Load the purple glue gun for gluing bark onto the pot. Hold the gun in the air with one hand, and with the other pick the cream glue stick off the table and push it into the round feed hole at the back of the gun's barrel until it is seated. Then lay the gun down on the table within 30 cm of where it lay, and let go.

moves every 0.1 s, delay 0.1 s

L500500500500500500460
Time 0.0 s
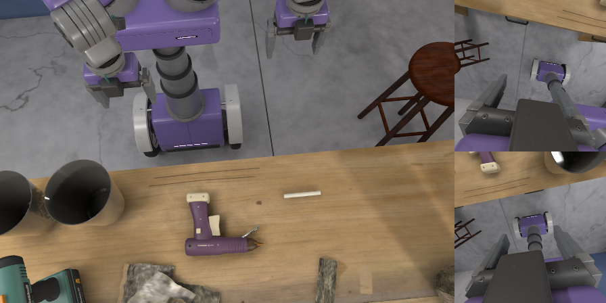C568 R440654343500600500400500491094e399564397 L531649371500600500400500491094e513559437

R502502497499500500500 L500503495500503500460
R506505493498500500500 L500507487500507500460
R510509489497500500500 L500511478500512500500
R512511486496501500500 L501515472500516500500
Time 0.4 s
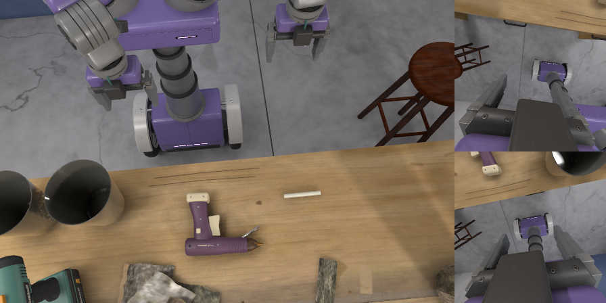C568 R442655341500600498400500491094e400564396 L531651367500600500400500498086e514560434

R514513483495501500500 L501517468500518500460
R516515481494500499500 L500517467499519499466
R517516479493500499500 L500517466499520499500
R517516478493501500500 L500517466499520500500
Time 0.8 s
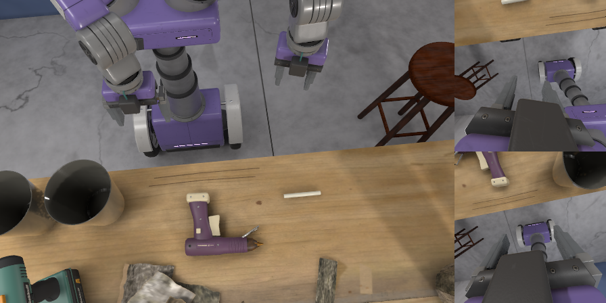C568 R449662333501599489400500492094e407569391 L531659352501600500404501529053e518567418

R518516478493501500500 L501518466500519500500
R519516479493501499500 L501518466500519500500
R518517479493501499500 L500518466499519500500
R517518479493501500500 L500518467499519500500
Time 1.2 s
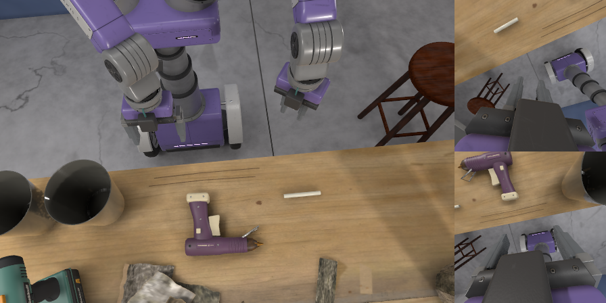C568 R457669324501598480400500494094e416575386 L532667337500600500416500555030e520576404

R517519480493500500500 L500519467499519499500
R516520481493500499500 L501521468499520499500
R515521481493501499500 L501523469499520500500
R514523483493501500500 L500524471500519500500
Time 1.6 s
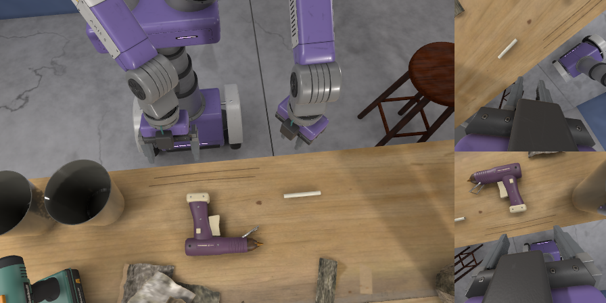C568 R463677316502596471400500494094e422580384 L532674325500600499433501575030e521585395

R513524484493500500500 L500526473500519500500
R512525485493500499500 L501528474499519499500
R511525486493501499500 L501530476499519499500
R510524489494501500500 L500530478499519500500
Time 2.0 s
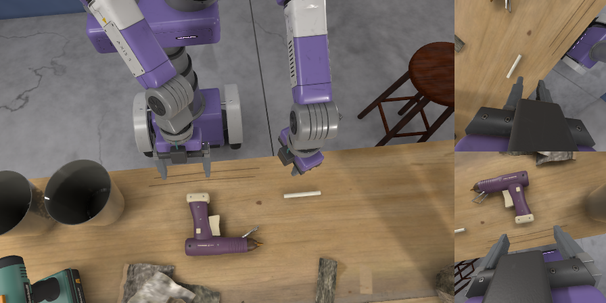C568 R469687310502592462400500495094e431588381 L533686314500600499457501590030e521599385

R508522491495501500500 L500531480499519500500
R506519493495500500500 L500531483499518500500
R504515494496500499500 L500526487499515499500
R502511496497500500500 L500520491499511499500
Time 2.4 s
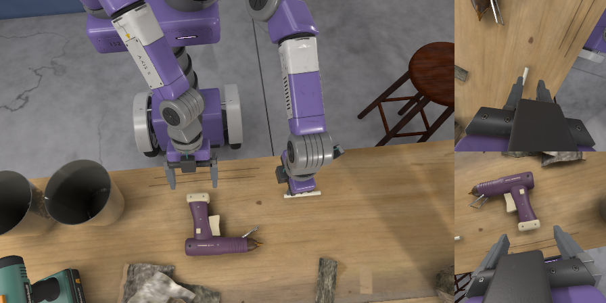C568 R472696306502589455400500496094e438596381 L533699306500600499483501599030e519616377

R501508498498500500500 L500512494500507500500
R501503499
hold
hold
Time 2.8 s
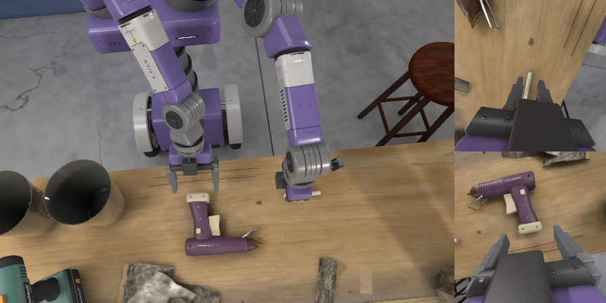C568 R473699305502588453400500496094e441599381 L533703304500600499492501600030e517624375

hold
hold
R500507497 L500506500
R500515493 L501513500
R500521489 L501519500500499500500
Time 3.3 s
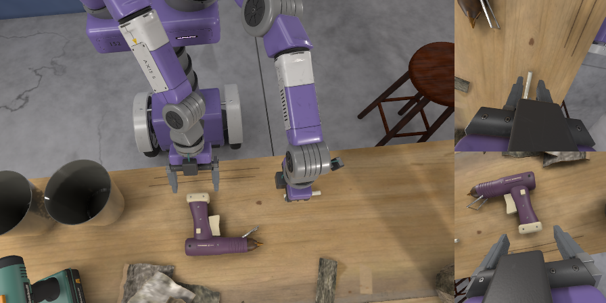C568 R473700305502588453400500496094e441600381 L533704304500600499492501600030e517624375

R500523487 L501521499
R500522488 L500519499
R500519490 L500516500
R500514493 L500512500
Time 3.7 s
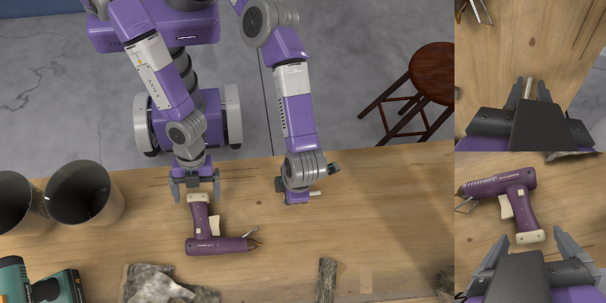C568 R473709300502588453400500496094e441610376 L533712304500600499491501600030e516631374

R500510495 L500508500
L500504500
L500501500
R500500500
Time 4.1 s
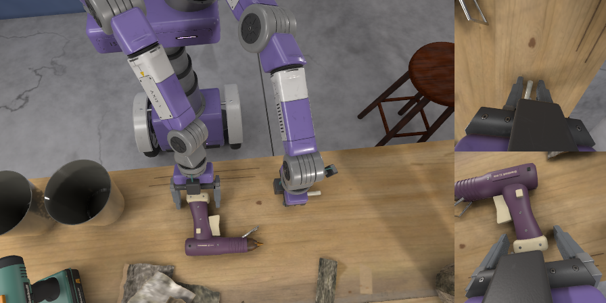C568 R473713297502588453400500496094e441615375 L533716304500600499491501600030e516634373

R500500500500500500460 L500501500500500500470
R500501500500500500460
R500500500500500500460
hold
hold
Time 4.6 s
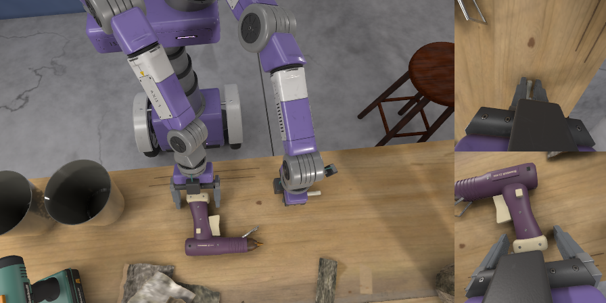C568 R473713297502588453400500496083e441615375 L533716304500600499491501600010e516634373

R500501499500500500460
R500500499500500500460
R500501500500500500490
R500501500500500500490
R500501500500500500490
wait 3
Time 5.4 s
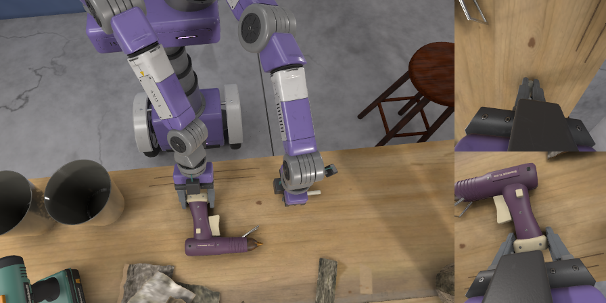C568 R473713298502588453400500496063e441615375 L533716304500600499491501600010e516634373

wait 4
R500496499 L500497500
R500492499 L500492500
R501484499 L500485502
R500479500 L498480505
R499473502 L498475507
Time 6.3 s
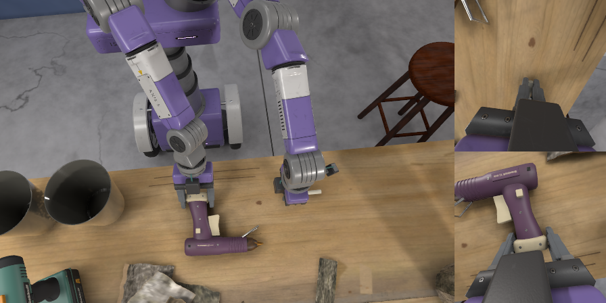C568 R473711297502589454400500496063e440613375 L533713304500600499491501600010e517630374

R499471503 L497473509
R499472503 L497474509
R498476504 L497477509
R498481503 L498482507
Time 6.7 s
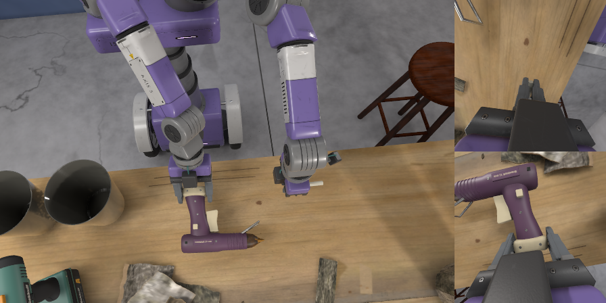C568 R472700299502589454400500496063e438604377 L532702307500600498491502600010e519617377

R499486502 L498487505
R500492501 L499493503
hold
hold
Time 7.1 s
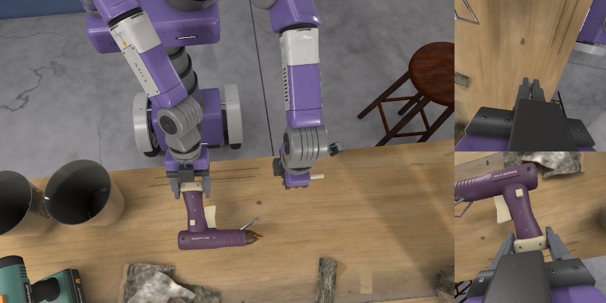C568 R472694300502589454400500496063e437599379 L531696309500600499491501600010e520610379

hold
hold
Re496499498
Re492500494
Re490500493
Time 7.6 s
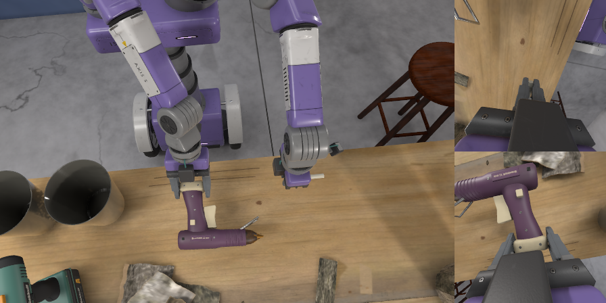C568 R472694300502589454400500496063e436599378 L531696309500600499491501600010e520611379

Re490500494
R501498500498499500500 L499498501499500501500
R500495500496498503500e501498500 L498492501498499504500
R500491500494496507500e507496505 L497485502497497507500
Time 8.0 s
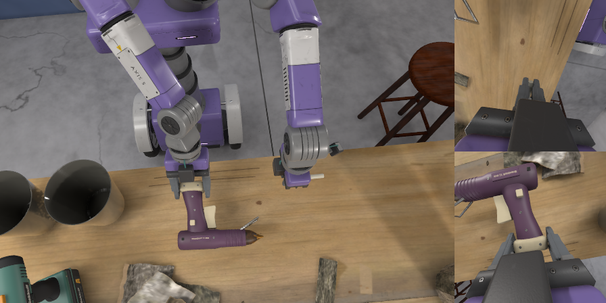C568 R472694299501588453400499495063e433599376 L531695309499600498491502600010e521609380

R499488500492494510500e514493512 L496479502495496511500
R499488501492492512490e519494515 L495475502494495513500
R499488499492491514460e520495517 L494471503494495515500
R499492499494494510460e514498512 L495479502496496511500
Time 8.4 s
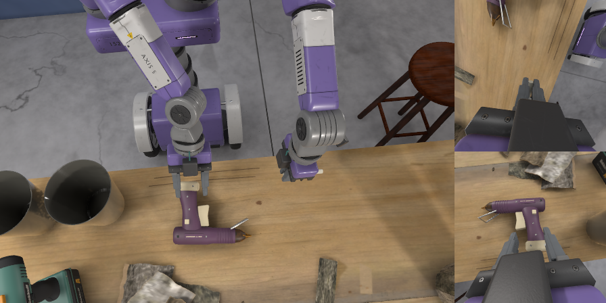C568 R472689299495583444402486488053e437597380 L529687310486599491485507599010e526605385

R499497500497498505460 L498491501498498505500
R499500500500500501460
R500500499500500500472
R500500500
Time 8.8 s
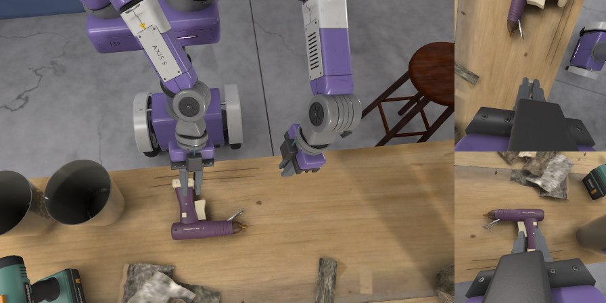C568 R471687299491579439404476483012e441596383 L528682311477596486480509598010e529602389

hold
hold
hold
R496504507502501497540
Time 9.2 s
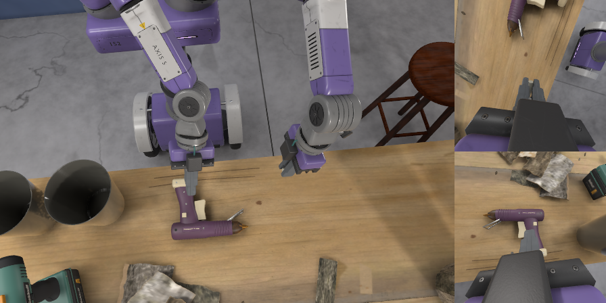C568 R471687299491579439404476483000e441596383 L528682311477596486480509598010e529602389

R492508515504503495540
R488511522505505492540
R486514525507505490540
R486517525507505490540
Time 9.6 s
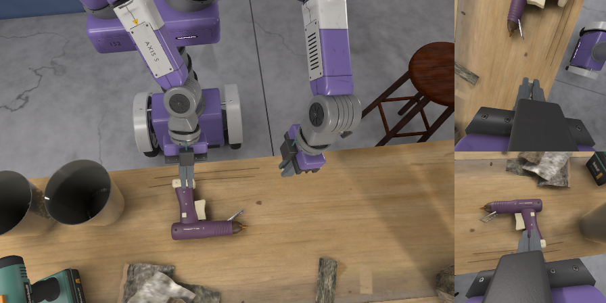C568 R467691306495583444402485487012e439593384 L528682311477596486480509598010e529602389

R488519521507505491540
R493517515506504493540
R495514510504503495540
R498508505502502497532
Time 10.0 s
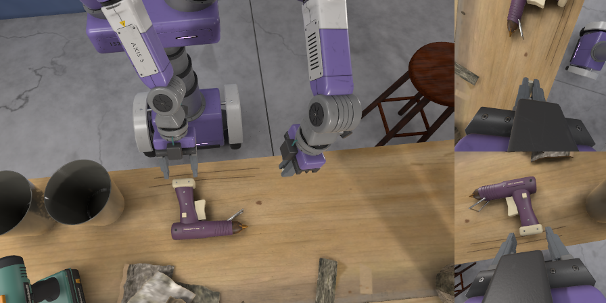C568 R463698314502588453400499493076e436590384 L528682311477596486480509598010e529602389

R499503502
hold
hold
hold
R501507496
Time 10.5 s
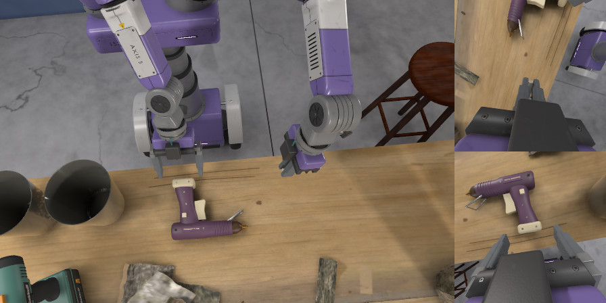C568 R463699315503588453400500494094e436590384 L528682311477596486480509598010e529602389

R501514492
R501520489
R501522488
R500521489
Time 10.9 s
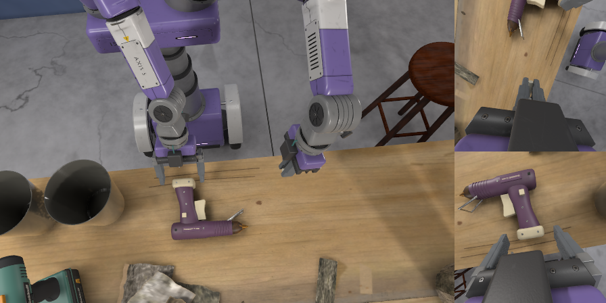C568 R463706311503588453400500494094e437595381 L528682311477596486480509598010e529602389

R500518490
R500514492
R500510495
hold
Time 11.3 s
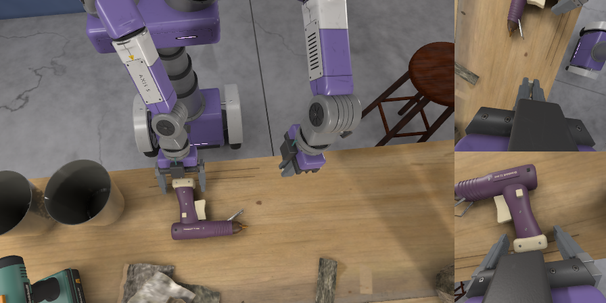C568 R463713307503588453400500494094e438603377 L528682311477596486480509598010e529602389

R500501499
hold
R500500500500500500460
R500500500500500500460
R500500500500500500460
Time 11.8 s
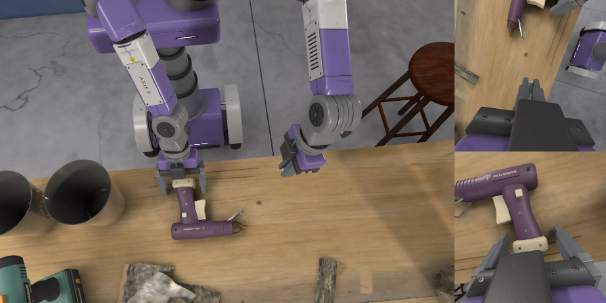C568 R463714307503588453400500494088e438604376 L528682311477596486480509598010e529602389

R500500500500500500460
R500500500500500500460
R500500500500500500460
R500500500500500500490
R500500500500500500490
R500500500500500500490
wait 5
R500496500
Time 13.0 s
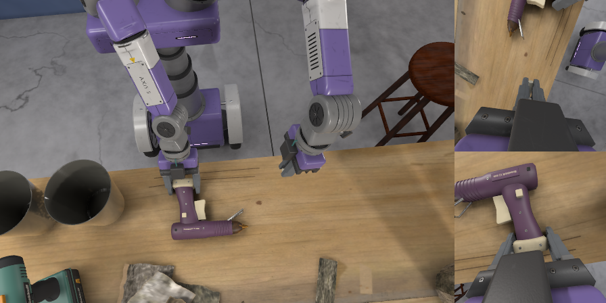C568 R463714307503588453400500494063e438604376 L528682311477596486480509598010e529602389

R500491500
R500484499
R501480501
R500474502
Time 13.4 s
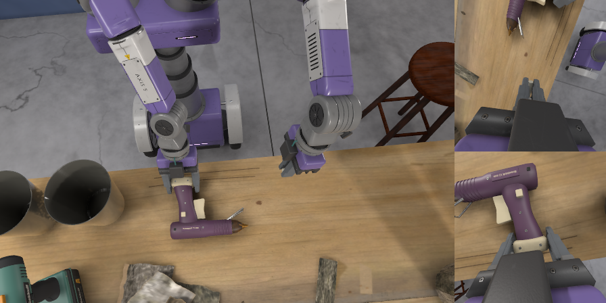C568 R463708307502589454400500494063e435600377 L528682311477596486480509598010e529602389

R499472503
R499472503
R498476504
R499481503
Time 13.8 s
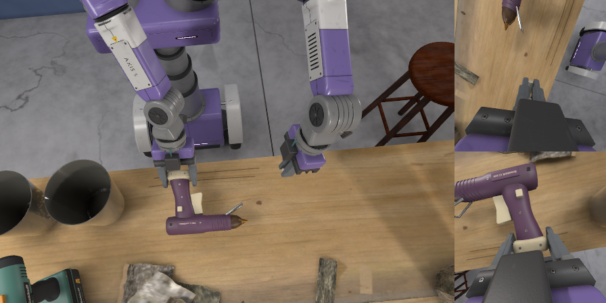C568 R462697309503589454400500494063e431592379 L528682311477596486480509598010e529602389

R499486502
R500492500
R500497500
hold
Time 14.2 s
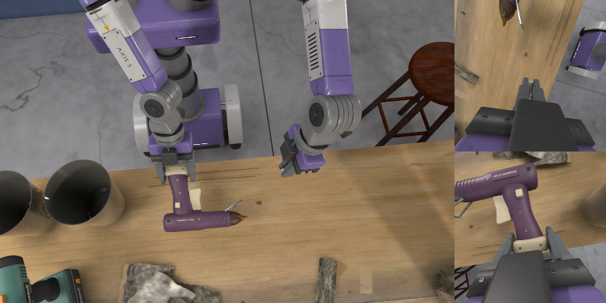C568 R462694309502589454400500494063e430589380 L528682311477596486480509598010e529602389

hold
R500498500498500499500
hold
hold
hold
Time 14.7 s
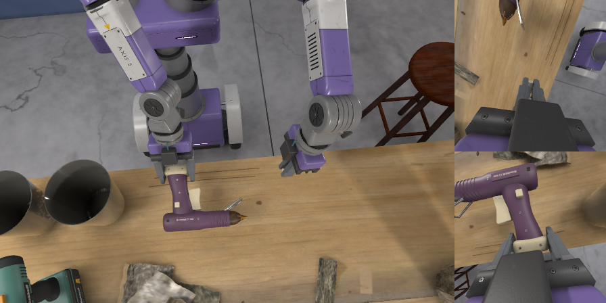C568 R462694309503588453400500494063e430589381 L528682311477596486480509598010e529602389

R500499499
hold
R500499499
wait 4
Re507500504
Re514501508
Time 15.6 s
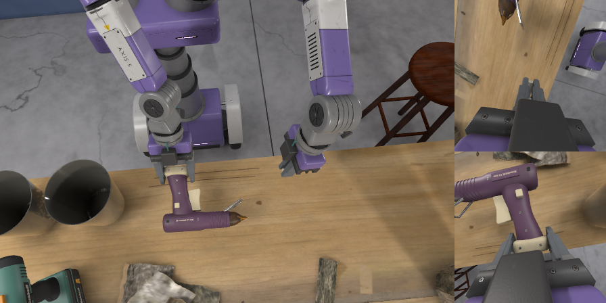C568 R462694309503588453400500494063e430589381 L528682311477596486480509598010e529602389

Re517501510
Re517501510
Re515502508
Re514503508
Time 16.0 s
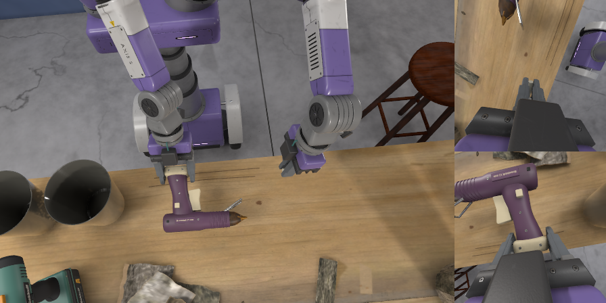C568 R462694309503588453400500494063e436589384 L528682311477596486480509598010e529602389

Re514503508
Re513503508
Re512503507
R500499500e512504507
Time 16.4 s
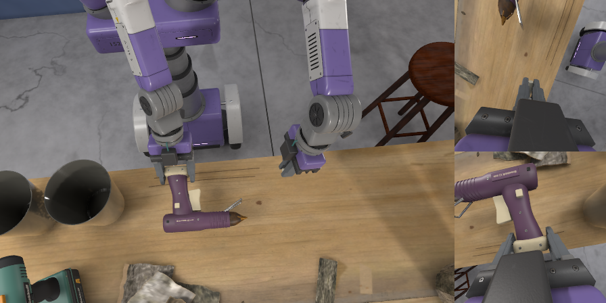C568 R462694309503588453400500494063e442591388 L528682311477596486480509598010e529602389

Re512504507
Re512505507
Re512505507
Re511505507
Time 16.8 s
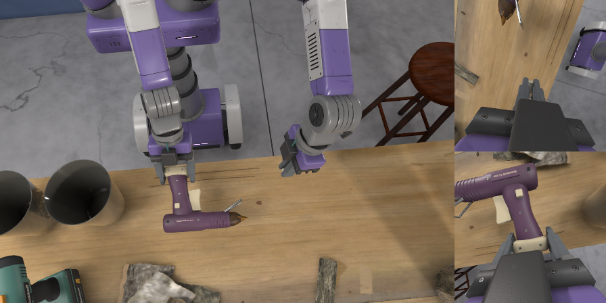C568 R462694309503588453400500494063e447592391 L528682311477596486480509598010e529602389

Re512506508
Re513508508
R501499500499500500500e514509509 L500499500
R501496500497498502500 L499495501499500502500
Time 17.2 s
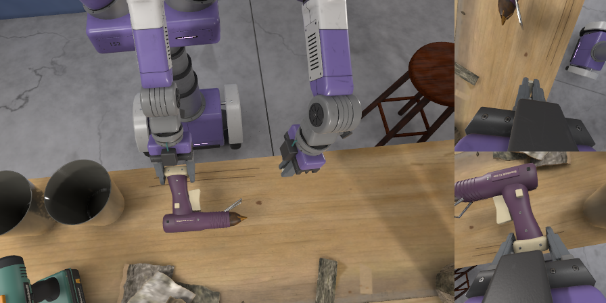C568 R462694309503588453400500494063e452596395 L528682311477596486480509598010e529602389

R500493499494496505500 L498490502498499505500
R499490499492493508500 L497485503498498508500
R499489499490491510500 L496481504498499510500
R500487499489491511500 L495478504497499511500
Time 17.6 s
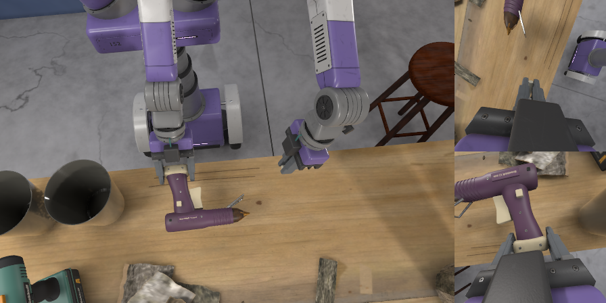C568 R462690308499583444402488485063e456596400 L527676312467593483478510597010e532601392

R500486499489490512500 L495476504496498512500
R500486498488490512500 L495475505496498513500
R500487498488490512500 L495475505496498513500
R500486498489490512500 L494475505496498513500
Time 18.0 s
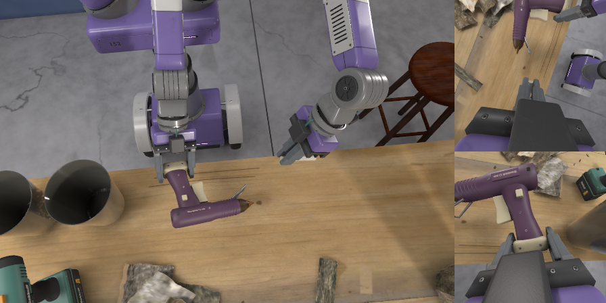C568 R462685308494573432408470475063e459597406 L525667313454586477473511596010e535599397

R501486499489490512500 L495474505497498513500
R501486499488490511500 L495474505497498513500
R501486499488490511500 L495475504496498513500
R500486499489490512500 L495475504496498513500
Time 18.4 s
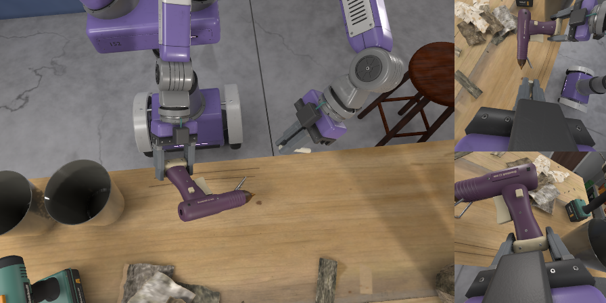C568 R462680307494560420419450468063e464599413 L523656315439574471468511594010e539597402

R501486499489491512500 L495474504496498513500
R502485499488490511500 L496474505497498513500
R501486500489490511500 L496474505497498513500
R501486500489490512500 L495473505496498513500
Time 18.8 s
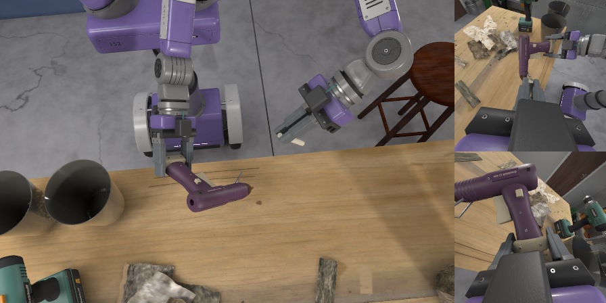C568 R463673307498544410437430467063e468603420 L521644317427558464463510592010e543596409

R502486500488490512500 L495473504496498513500
R503486501488490511500e505508507 L494474504496498513500
R503485501489490511500e503506505 L492475503496498513500
R503486501489491511500 L488476501497498513500
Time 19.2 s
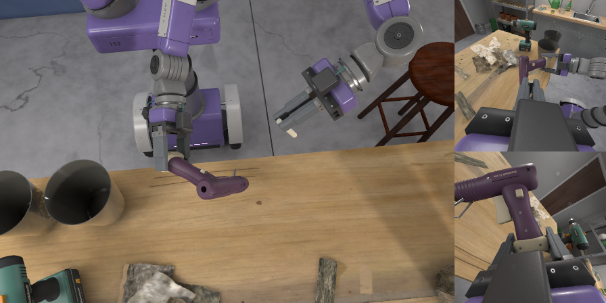C568 R464667307506529404456415472063e470607424 L518632319418540459458508590010e545595414

R503487502489491511500e504509505 L485477499497498513500
R505486502489490511500e501504499 L482481496496497513500
R504487502489490511500e500501497 L479486494496497513500
R504487503489490512500e500502497 L478491492496498512500
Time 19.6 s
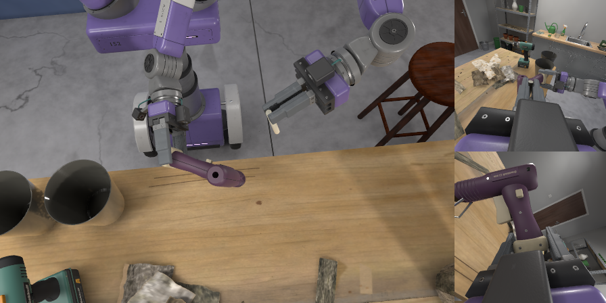C568 R465662308515517403473406480063e471609425 L511625317415524454454505589010e546596416

R504487503489490512500e501506498 L479494491496498512500
R505488503489490511500e501506497 L481496492497498511500
R505489504489491510500e500503495 L484498493498498509500
R504490503491493508500 L488498494498499507500
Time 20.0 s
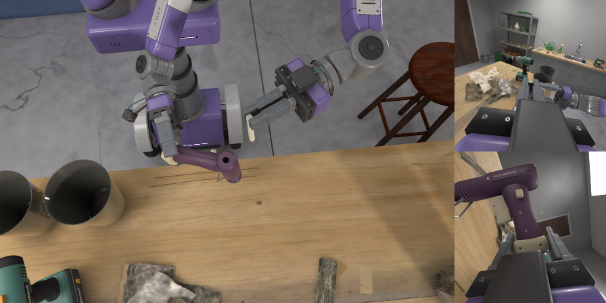C568 R468657310530503405495400495063e471611423 L502622313413506451451501587010e549601415

R503493503494495505500e499500496 L491499496498499506500
R502496502496497502500
L499500500
R500499500500500499500
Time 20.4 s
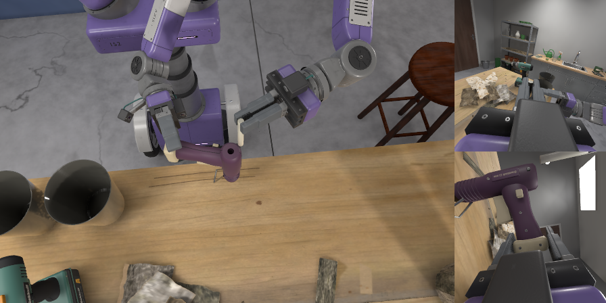C568 R469655310535499406500400501063e471612422 L500622312414501450450500586010e550604414

hold
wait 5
R500499501
hold
hold
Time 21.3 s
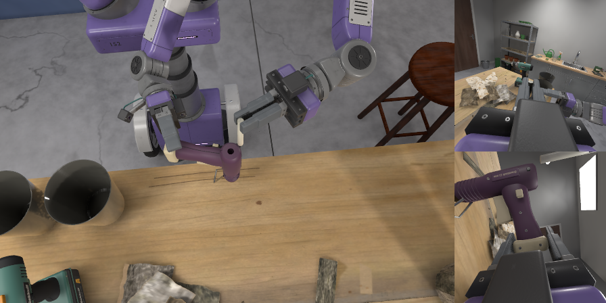C568 R468655310534500406500400500063e471611422 L500622312414501450450500586010e550604414

hold
L496500498
L492501495
L490501494
R499499500 L491500495
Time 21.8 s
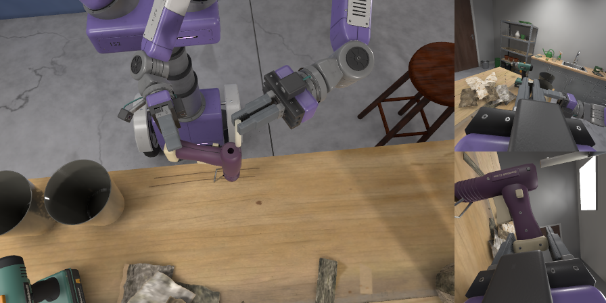C568 R469655311534500406500400500063e471611422 L498622311413501450450500587010e549604413

L493500496
L495500497
L497502498
L499503499
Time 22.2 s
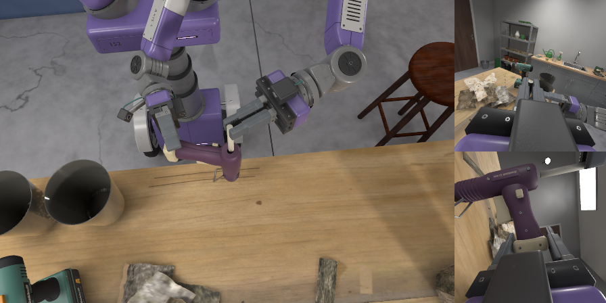C568 R468655311534500406500400500063e471611422 L495622309413501450450500587010e548605411

hold
hold
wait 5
L500500501
L500501502
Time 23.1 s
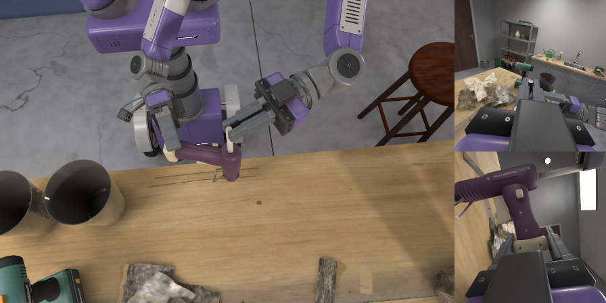C568 R468655311534500406500400500063e471611422 L495623309414501450450500586010e548605411

L500502502
L500503501
L500503500
L500503500
